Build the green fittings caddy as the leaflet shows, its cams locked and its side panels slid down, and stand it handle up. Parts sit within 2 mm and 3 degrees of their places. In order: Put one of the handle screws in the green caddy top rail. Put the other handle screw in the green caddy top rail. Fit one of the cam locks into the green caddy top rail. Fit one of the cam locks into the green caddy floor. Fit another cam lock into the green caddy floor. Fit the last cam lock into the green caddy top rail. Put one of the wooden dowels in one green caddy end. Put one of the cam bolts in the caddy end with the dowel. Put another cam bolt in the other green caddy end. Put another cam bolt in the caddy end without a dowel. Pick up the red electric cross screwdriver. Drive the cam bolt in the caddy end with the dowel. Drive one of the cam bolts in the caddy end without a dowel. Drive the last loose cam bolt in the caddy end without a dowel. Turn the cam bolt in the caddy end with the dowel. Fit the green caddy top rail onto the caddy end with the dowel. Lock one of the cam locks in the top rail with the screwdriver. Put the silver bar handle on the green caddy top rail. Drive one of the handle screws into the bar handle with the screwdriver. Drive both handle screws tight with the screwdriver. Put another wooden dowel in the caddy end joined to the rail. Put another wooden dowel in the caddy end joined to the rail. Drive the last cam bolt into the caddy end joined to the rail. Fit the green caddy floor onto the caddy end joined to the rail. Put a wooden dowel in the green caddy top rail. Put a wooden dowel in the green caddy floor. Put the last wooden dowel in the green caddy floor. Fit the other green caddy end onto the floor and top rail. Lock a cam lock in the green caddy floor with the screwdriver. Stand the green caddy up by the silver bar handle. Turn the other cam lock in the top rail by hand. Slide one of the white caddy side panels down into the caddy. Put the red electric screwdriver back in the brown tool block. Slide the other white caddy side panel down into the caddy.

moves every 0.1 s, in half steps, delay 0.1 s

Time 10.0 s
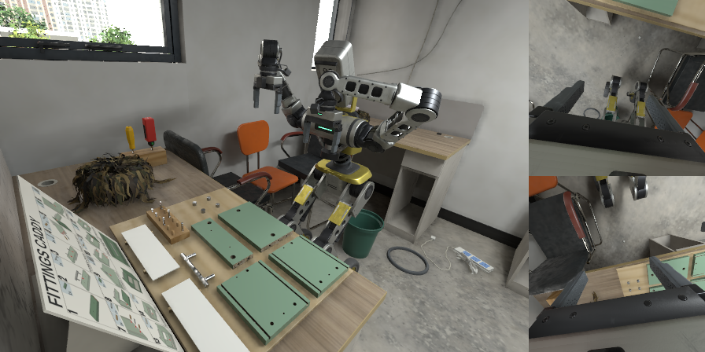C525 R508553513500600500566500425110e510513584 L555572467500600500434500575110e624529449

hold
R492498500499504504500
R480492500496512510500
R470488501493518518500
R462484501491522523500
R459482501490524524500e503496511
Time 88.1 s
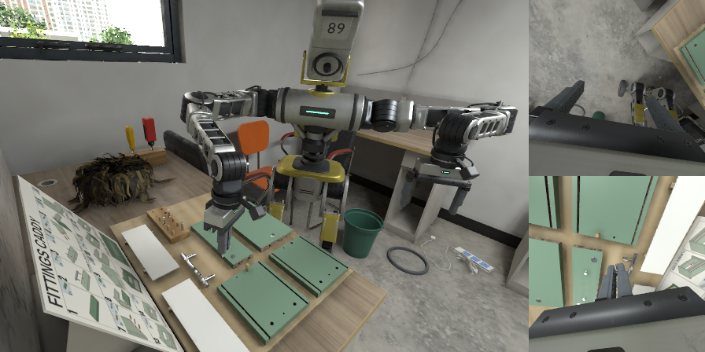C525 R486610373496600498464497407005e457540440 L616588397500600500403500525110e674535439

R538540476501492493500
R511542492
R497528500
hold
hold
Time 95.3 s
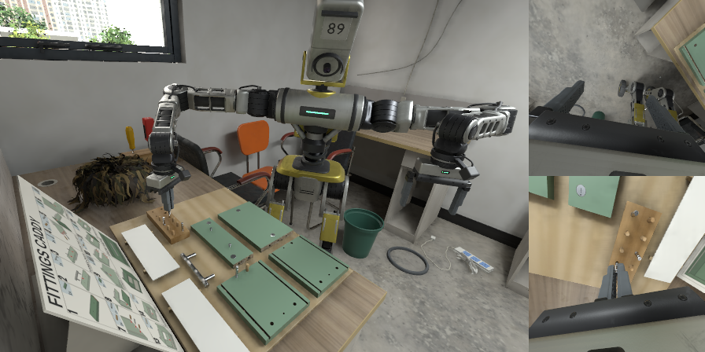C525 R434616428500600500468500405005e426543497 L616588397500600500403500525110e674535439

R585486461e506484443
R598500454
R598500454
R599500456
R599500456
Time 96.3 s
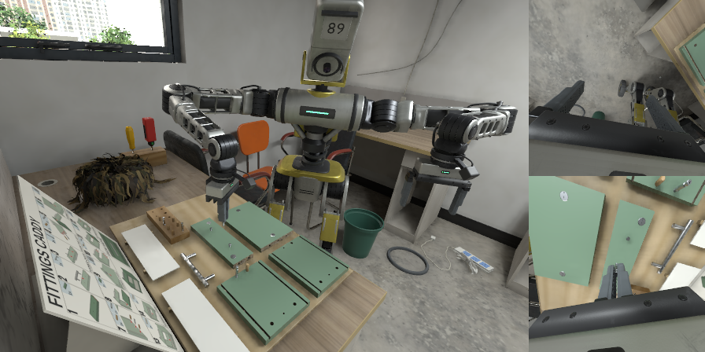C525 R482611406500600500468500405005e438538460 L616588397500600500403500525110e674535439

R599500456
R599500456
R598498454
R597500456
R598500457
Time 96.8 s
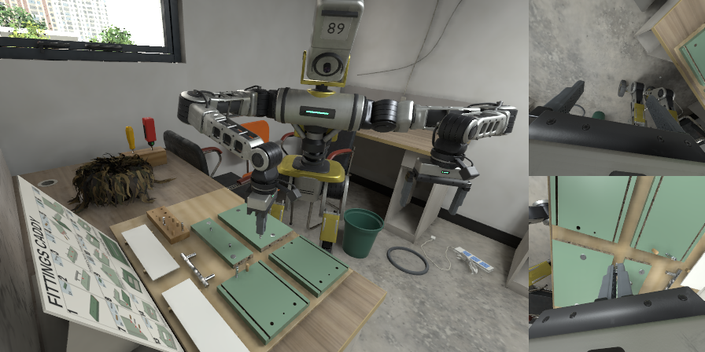C525 R509610394500600500468500405005e456540440 L616588397500600500403500525110e674535439

R599500456e595500452
R598500454e601504457
R598498454
R597500456
R590512460
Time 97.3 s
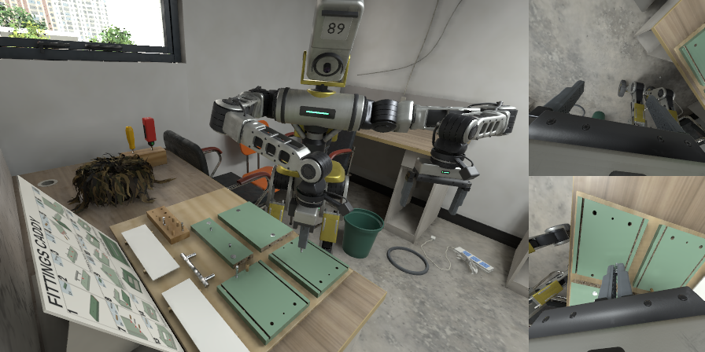C525 R536610382500600500468500405005e483542428 L616588397500600500403500525110e674535439

R575524465
R544538479
R514544492
R499530496
R497510500
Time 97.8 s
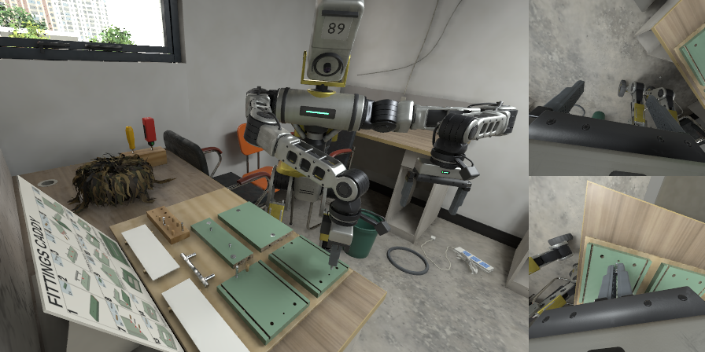C525 R552618375500600500468500405005e503549426 L616588397500600500403500525110e674535439

hold
hold
R499500499
hold
hold
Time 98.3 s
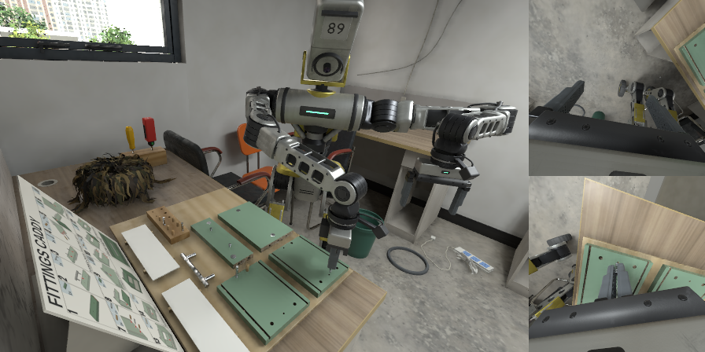C525 R552619374500600500468500405005e503549426 L616588397500600500403500525110e674535439

R499504499
R494506497
hold
hold
hold
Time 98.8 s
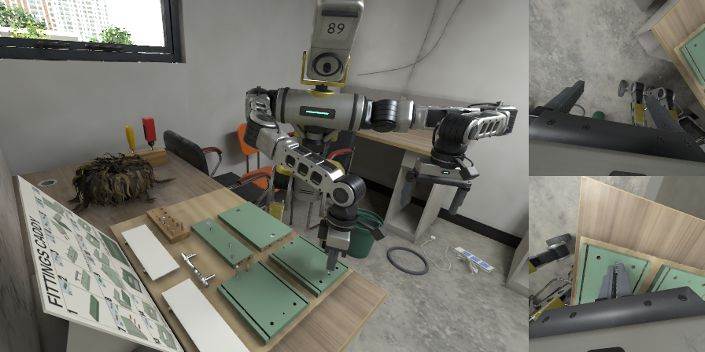C525 R551620374500600500468500405005e503550426 L616588397500600500403500525110e674535439

R500504500
R501506499
R501508499
R500508500
R497508500
R499506499
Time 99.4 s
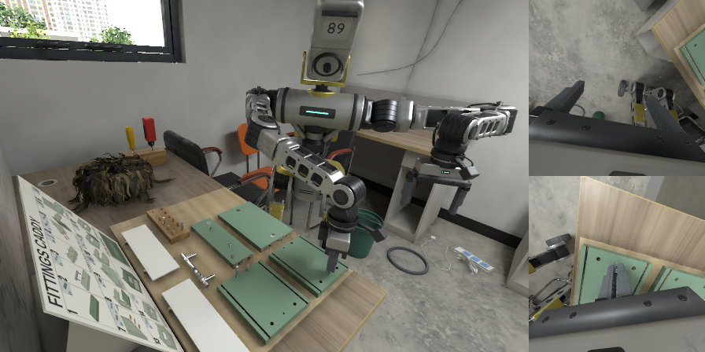C525 R551621374500600500468500405005e504551426 L616588397500600500403500525110e674535439

hold
hold
R500500500500500500500
hold
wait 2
R500500500500500500512
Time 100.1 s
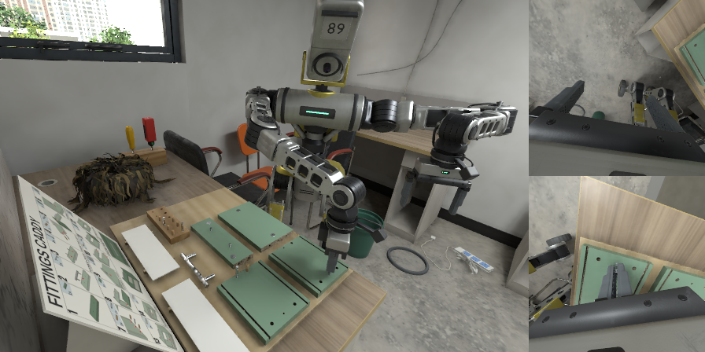C525 R551621374500600500468500405005e504551426 L616588397500600500403500525110e674535439

hold
hold
hold
R500490500
R497466500
R483450503
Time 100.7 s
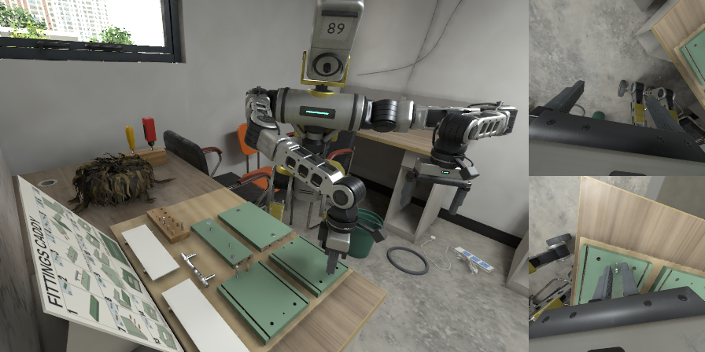C525 R551620374500600500469500405017e504550426 L616588397500600500403500525110e674535439

R453456515
R426474527
R409488533
R403498536
R402502537
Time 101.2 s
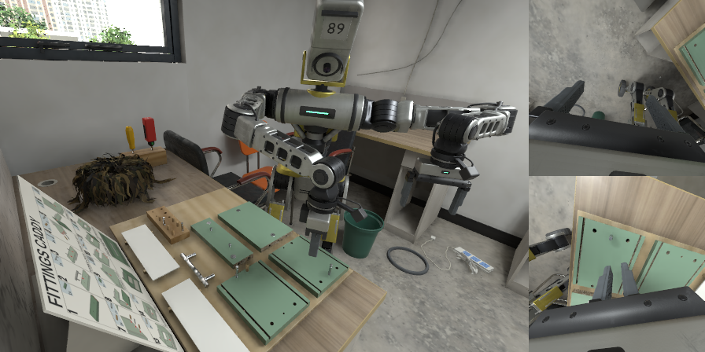C525 R537611379500600500469500405017e485543427 L616588397500600500403500525110e674535440

R401504536
R401504536
R401504536
R402502537
R402502537
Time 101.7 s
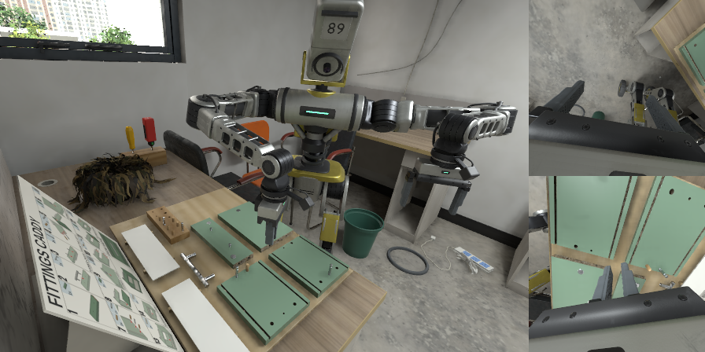C525 R510612389500600500468500405017e459541438 L616588397499600500403500525110e674535440

R401502536
R401502536e438490563
R403502536
R403502536
R402502537
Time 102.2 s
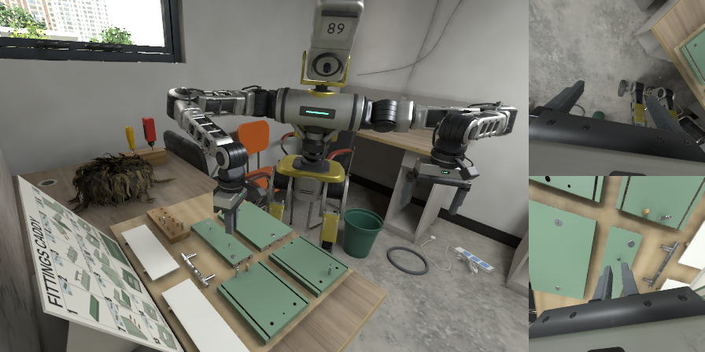C525 R484612399500600500468500405017e441540455 L616588397500600500403500525110e674535440

R402502537
R403502536
R402502534
R402502534
R403502536
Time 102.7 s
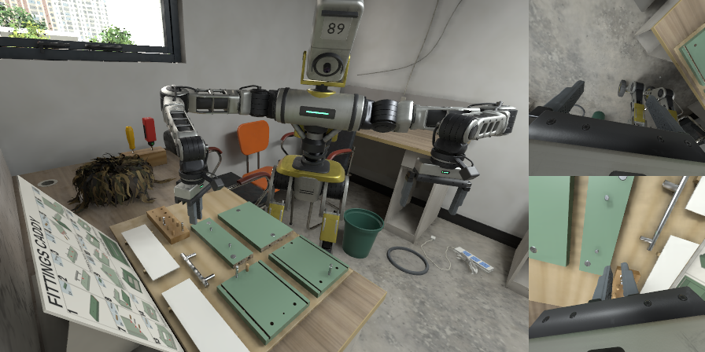C525 R457613408500600500469500405017e431541474 L616588397500600500403500525110e674535440

R403502536e485498556
R416506532e490498544
R443516519
R469520511
R487512504
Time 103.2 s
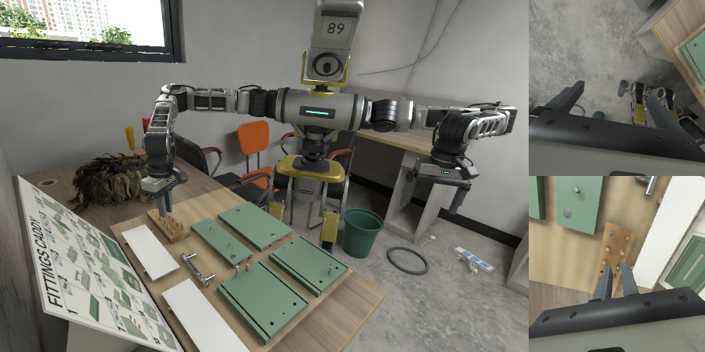C525 R434615417501600500469500405017e427542486 L616588397500600500403500525110e674535439

hold
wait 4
R500500500
hold
hold
R501512501
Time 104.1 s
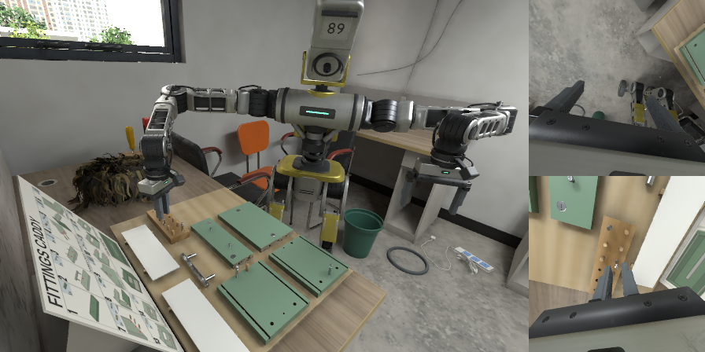C525 R433616417500600500469500405017e427542487 L616588397500600500403500525110e674535439

R501524501499500501500
R500526500
R500520500
R500512500
hold
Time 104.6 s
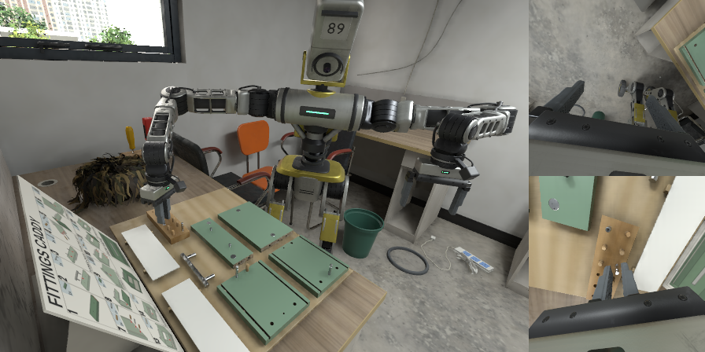C525 R433621417500600500469499405017e427544486 L616588397500600500403500525110e674535439

hold
R500500500500500500483
hold
hold
hold
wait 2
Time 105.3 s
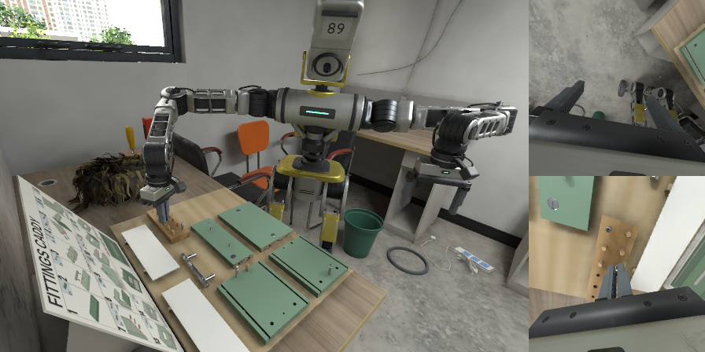C525 R433622417500600500469499405005e427544486 L616588397500600500403500525110e674535439

R500486500
R500470500
R509450497500502500500
R526438492500504500500
R557448481500510500500
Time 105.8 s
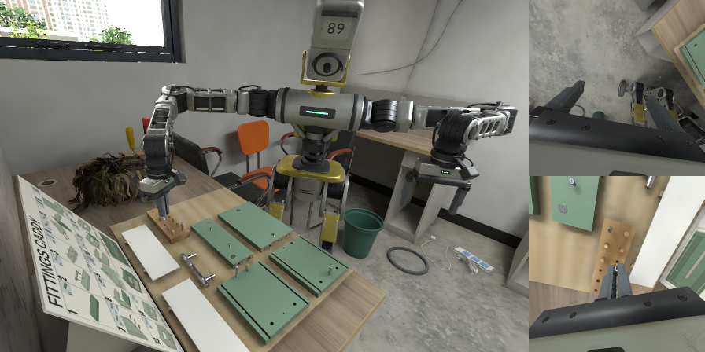C525 R434614417500600499468499405005e427542487 L616588397500600500403500525110e674535439

R587466471500514500500e510482456
R599478467501516499500
R602480467501516499500
R604480469500516500500
R604482469500518500500
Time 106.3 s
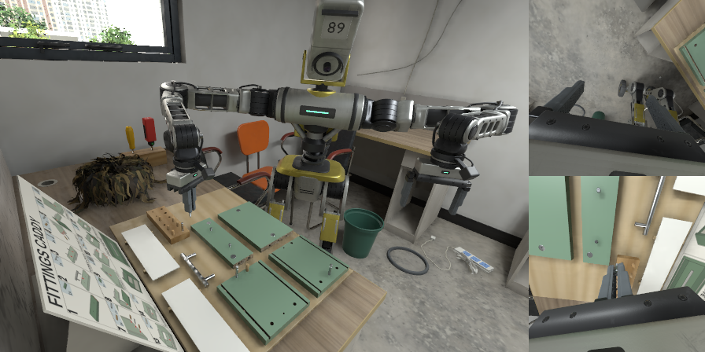C525 R458605409500600500455500411005e430538476 L616588397500600500403500525110e674535439

R605488470499518499500e532486435
R605494473499518499500e540486430
R606498477500518500500
R609506480500518500500
R608514484499518499500
